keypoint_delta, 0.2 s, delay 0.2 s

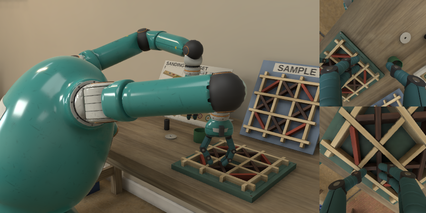R 193 482 1021, 0 100 0, 100 0 2, 26, tips 0 -22 145, 12 21 146, -12 21 146. L 119 377 1218, -1 100 1, -2 -1 100, 60, tips 0 39 146, 12 -38 147, -12 -38 146. Base. Camera 1320, 0 28 96, 100 0 0

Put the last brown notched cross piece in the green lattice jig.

R463432486464499497534499499t500482500i500518500m500517500 L500500500500500505500500496t500500500i500500500m500500500 B500500500
